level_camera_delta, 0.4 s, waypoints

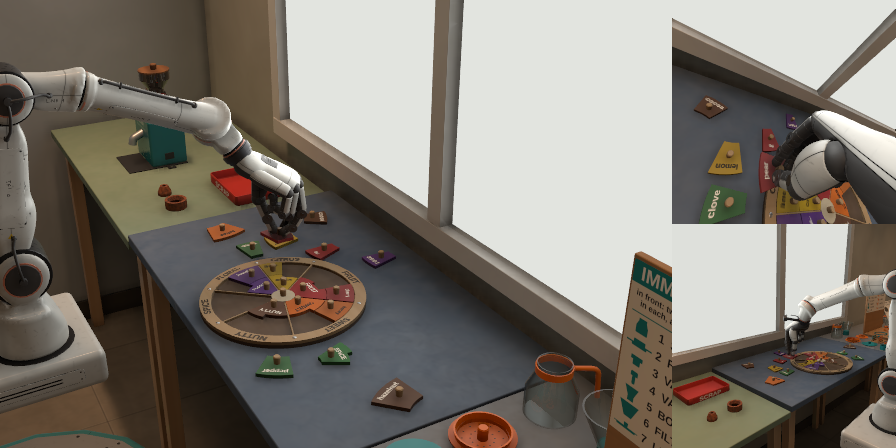R -139 827 1721, -1 100 2, 100 1 2, 3, tips 21 53 176, 34 77 178, 9 78 178, -14 60 82, -31 58 74. Base. Camera 1696, -1 43 90, 100 1 0

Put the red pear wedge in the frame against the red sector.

R540508464498552499497t500506499i499496499m500497499r500500500l501499500 B500500500
